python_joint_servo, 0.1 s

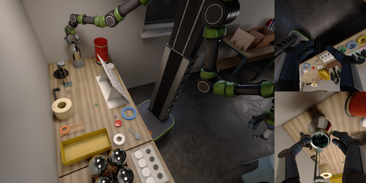R joints 59 41 42 20 -47 148, 452 -785 258, 0 1 -100, -81 59 0, 64, tips 0 -41 146, 12 40 147, -12 40 147. L joints 87 14 119 31 -104 144, 164 664 451, 0 0 -100, 82 57 0, 32, tips 0 25 145, 12 -24 146, -12 -24 146. Torso joints 799. Base. Camera 858 510 1041, -49 -46 -74, -76 64 11
right.servo_j([1.031, 0.717, 0.726, 0.356, -0.820, 2.583])
right.gripper.move(0.064)
right.move_thumb(0.000, -0.041, 0.146)
right.move_index(0.012, 0.040, 0.147)
right.move_middle(-0.012, 0.040, 0.147)
left.servo_j([1.511, 0.251, 2.073, 0.548, -1.810, 2.512])
left.gripper.move(0.032)
left.move_thumb(0.000, 0.025, 0.145)
left.move_index(0.012, -0.024, 0.146)
left.move_middle(-0.012, -0.024, 0.146)
torso.move(0.799)
base.move(0.000, 0.000, 0.000)

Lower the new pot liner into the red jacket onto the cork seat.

right.servo_j([1.032, 0.720, 0.714, 0.359, -0.810, 2.576])
